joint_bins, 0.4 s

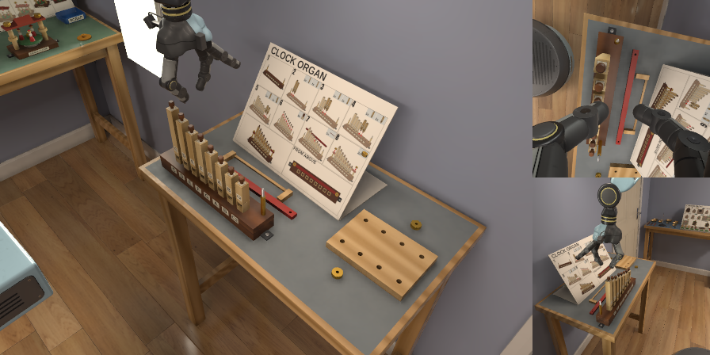R joints 6 22 18 114 -9 41 13, 649 103 272, 8 3 -100, 99 7 8, 30, tips 0 -28 176, 30 123 158, 0 25 178, -30 123 159. Torso joints 594. Camera 124 -609 796, 54 49 -68, 67 -74 0

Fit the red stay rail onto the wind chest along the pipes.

179 147 153 127 139 120 25 50 128 128 128 128 128 128 128 128 128 128 128 128 128
